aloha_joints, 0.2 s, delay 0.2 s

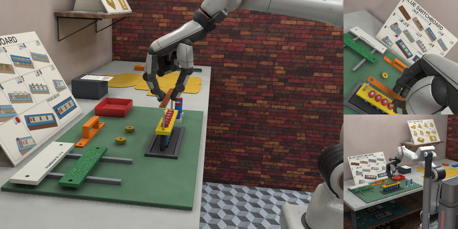R joints 0 -15 98 -19 70 -19, 544 20 144, 0 0 -100, 100 0 0, 12, tips 22 50 176, 33 84 178, 9 84 177, -14 60 80, -31 59 72. Torso joints 196. Base. Camera 439 895 368, 10 -95 -30, -99 -12 4
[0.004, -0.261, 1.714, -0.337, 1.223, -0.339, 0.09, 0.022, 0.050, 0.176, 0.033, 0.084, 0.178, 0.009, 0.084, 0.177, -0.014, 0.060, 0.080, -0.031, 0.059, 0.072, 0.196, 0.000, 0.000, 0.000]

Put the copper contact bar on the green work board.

[0.003, -0.134, 1.625, -0.326, 1.176, -0.309, 0.00, 0.022, 0.058, 0.174, 0.033, 0.080, 0.176, 0.009, 0.080, 0.176, -0.015, 0.061, 0.080, -0.031, 0.059, 0.072, 0.196, 0.000, 0.000, 0.000]
